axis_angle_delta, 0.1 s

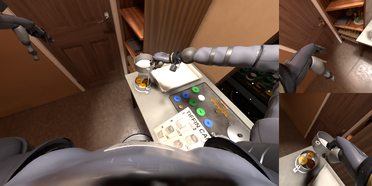R 567 -92 1044, 16 29 -95, 57 75 32, 0, tips 15 42 123, 22 54 125, 6 54 125, -10 43 56, -22 41 51. L 480 401 1242, 0 0 -100, -100 0 0, 96, tips 15 12 123, 21 -106 124, 4 -106 125, -13 -107 122, -28 -104 102. Base. Camera 118 0 1484, 51 0 -86, 0 -100 0

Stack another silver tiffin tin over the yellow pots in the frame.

right position: -0.1 -0.1 -0.3; rotation: 0.22 -0.16 0.96 4.9; thumb: 0.3 3.4 -1.9; index: -0.3 -2.0 -1.0; middle: -0.1 -2.0 -1.3; ring: 0.0 -0.1 0.0; little: 0.0 0.0 0.0
left position: 0.0 0.0 0.0
base: 0.0 0.0 0.0
